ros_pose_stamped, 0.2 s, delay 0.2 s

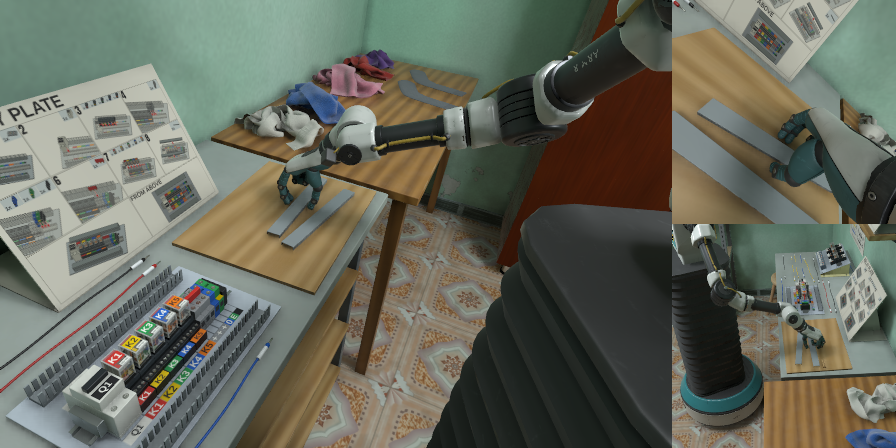R 355 -610 802, 0 0 -100, 93 -38 0, 39, tips 15 20 124, 24 74 125, 6 74 125, -10 40 66, -22 39 60. Base. Camera 355 210 1322, -9 -81 -57, -99 3 11
pose: {position: {x: 0.3552, y: -0.6103, z: 0.8022}, orientation: {x: -0.829, y: -0.559, z: 0.000, w: 0.002}}
gripper: {position: 0.0389}
thumb: {thumb_x: 0.0152, thumb_y: 0.0198, thumb_z: 0.1241}
index: {index_x: 0.0236, index_y: 0.0739, index_z: 0.1250}
middle: {middle_x: 0.0064, middle_y: 0.0736, middle_z: 0.1249}
ring: {ring_x: -0.0098, ring_y: 0.0402, ring_z: 0.0659}
little: {little_x: -0.0216, little_y: 0.0392, little_z: 0.0601}
base: {forward: 0.0000, left: 0.0000, turn_left: 0.000}

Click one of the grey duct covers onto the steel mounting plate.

pose: {position: {x: 0.3540, y: -0.6105, z: 0.8006}, orientation: {x: -0.830, y: -0.558, z: 0.001, w: 0.004}}
gripper: {position: 0.0104}
thumb: {thumb_x: 0.0151, thumb_y: 0.0294, thumb_z: 0.1238}
index: {index_x: 0.0230, index_y: 0.0645, index_z: 0.1251}
middle: {middle_x: 0.0062, middle_y: 0.0638, middle_z: 0.1247}
ring: {ring_x: -0.0098, ring_y: 0.0402, ring_z: 0.0657}
little: {little_x: -0.0214, little_y: 0.0393, little_z: 0.0602}
base: {forward: 0.0000, left: -0.0001, turn_left: 0.000}
